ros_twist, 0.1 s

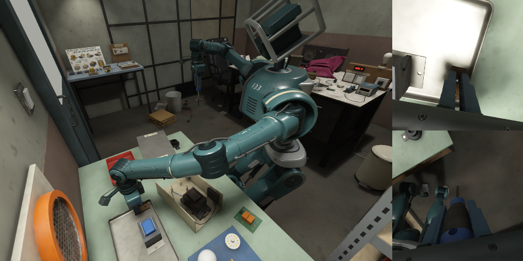R 369 -249 297, 0 1 -100, 36 -93 -1, 32. L 590 362 27, -1 1 -100, 57 -82 -1, 7. Base. Camera 321 762 662, 6 -83 -56, -100 -5 -3

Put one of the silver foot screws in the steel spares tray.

right_twist: {linear: {x: 0.000, y: 0.000, z: 0.000}, angular: {x: 0.00, y: 0.00, z: 0.00}}
right_gripper: {position: 0.000}
left_twist: {linear: {x: 0.000, y: 0.000, z: 0.000}, angular: {x: 0.00, y: 0.00, z: 0.00}}
left_gripper: {position: 0.019}
cmd_vel: {linear: {x: 0.000, y: 0.000}, angular: {z: 0.00}}
